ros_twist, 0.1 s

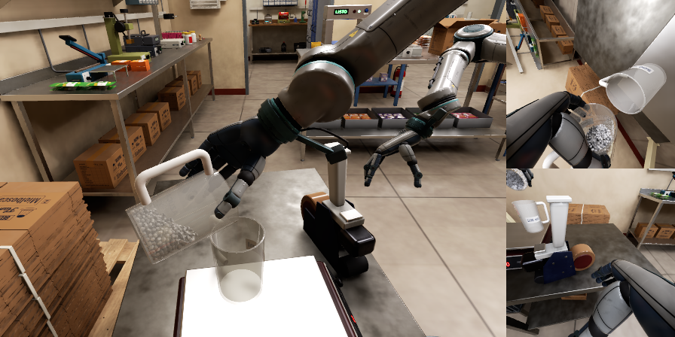R 380 77 867, -27 47 -84, 96 23 -18, 93, tips 15 -10 122, 21 103 119, 4 105 123, -13 105 119, -28 102 98. L 543 549 1020, 11 82 -56, -88 35 34, 81, tips 15 -4 123, 21 -102 118, 4 -97 123, -12 -94 120, -28 -96 101. Camera 284 800 1265, 52 -71 -48, -82 -58 -2

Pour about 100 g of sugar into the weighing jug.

right_twist: {linear: {x: 0.000, y: 0.000, z: 0.000}, angular: {x: 0.00, y: 0.00, z: 0.00}}
right_gripper: {position: 0.093}
right_thumb: {thumb_x: 0.000, thumb_y: 0.000, thumb_z: 0.000}
right_index: {index_x: 0.000, index_y: 0.000, index_z: 0.000}
right_middle: {middle_x: 0.000, middle_y: 0.000, middle_z: 0.000}
right_ring: {ring_x: 0.000, ring_y: 0.000, ring_z: 0.000}
right_little: {little_x: 0.000, little_y: 0.000, little_z: 0.000}
left_twist: {linear: {x: -0.001, y: -0.035, z: -0.016}, angular: {x: 0.49, y: -0.20, z: 0.00}}
left_gripper: {position: 0.066}
left_thumb: {thumb_x: 0.000, thumb_y: 0.000, thumb_z: 0.000}
left_index: {index_x: 0.000, index_y: 0.000, index_z: 0.000}
left_middle: {middle_x: 0.000, middle_y: 0.000, middle_z: 0.000}
left_ring: {ring_x: 0.000, ring_y: 0.000, ring_z: 0.000}
left_little: {little_x: 0.000, little_y: 0.000, little_z: 0.000}
